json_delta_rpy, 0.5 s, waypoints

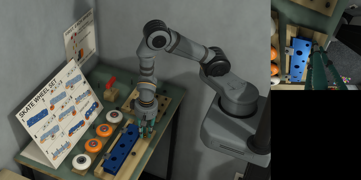R 417 74 37, 0 -1 -100, -49 -87 1, 26. Base. Camera -27 1135 1304, 32 -68 -66, -90 -43 1

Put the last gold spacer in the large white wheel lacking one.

{"arm": {"position": {"x": 0.1, "y": -0.1, "z": -3.2}, "rotation": {"roll": 0.2, "pitch": 0.1, "yaw": -0.1}, "grip": 0.00}, "base": {"forward": 0.0, "left": 0.1, "turn_left": 0.0}}
